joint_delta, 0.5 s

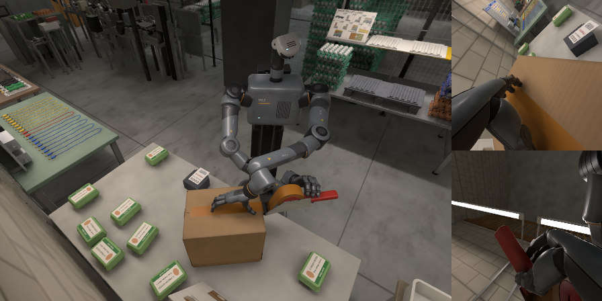R joints 59 15 -89 68 -74 -83 113, 599 142 349, 100 8 5, -7 24 97, 17, tips 20 30 123, 25 67 125, 6 60 124, -14 57 120. L joints 80 10 -60 55 91 -58 -51, 647 -182 286, 24 -6 -97, 15 99 -2, 96, tips 17 37 106, 32 -130 106, 6 -131 108, -21 -131 104. Torso joints 748. Base. Camera 1197 -136 1154, -73 -9 -68, -9 100 -4

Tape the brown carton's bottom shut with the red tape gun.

R528461558523545479492484t491525491i499482494m500497499r500498500 L514509514500511486502500t504501499i500501502m500500500r500500500 T499 B500500500
